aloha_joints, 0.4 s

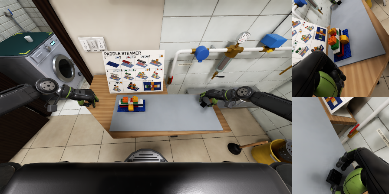R joints 61 77 -87 88 113 -33 -46, 458 -410 42, 1 0 -100, 79 62 1, 41, tips 15 19 124, 24 75 126, 6 75 125, -10 40 66, -22 39 60. L joints 62 81 -78 109 110 -51 -55, 390 308 114, 1 1 -100, -34 94 1, 0, tips 22 -44 80, 18 -48 125, 6 -44 75, -10 -40 66, -22 -39 59. Torso joints 429. Base. Head 0 54. Camera 95 0 609, 59 0 -81, 0 -100 0
[1.089, 1.406, -1.357, 1.896, 1.926, -0.898, -0.958, 0.00, 0.022, -0.044, 0.080, 0.018, -0.048, 0.125, 0.006, -0.044, 0.075, -0.010, -0.040, 0.066, -0.022, -0.039, 0.059, 1.073, 1.343, -1.527, 1.538, 1.967, -0.579, -0.797, 0.43, 0.015, 0.019, 0.124, 0.024, 0.075, 0.126, 0.006, 0.075, 0.125, -0.010, 0.040, 0.066, -0.022, 0.039, 0.060, 0.429, 0.000, 0.000, 0.000, -0.001, 0.941]

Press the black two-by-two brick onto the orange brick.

[1.089, 1.407, -1.357, 1.897, 1.926, -0.898, -0.957, 0.00, 0.022, -0.044, 0.080, 0.017, -0.048, 0.124, 0.007, -0.043, 0.075, -0.010, -0.040, 0.067, -0.022, -0.038, 0.060, 1.045, 1.328, -1.527, 1.518, 1.986, -0.556, -0.826, 0.43, 0.015, 0.019, 0.124, 0.024, 0.075, 0.125, 0.006, 0.075, 0.124, -0.010, 0.040, 0.066, -0.021, 0.039, 0.060, 0.429, 0.000, 0.000, 0.000, -0.001, 0.941]
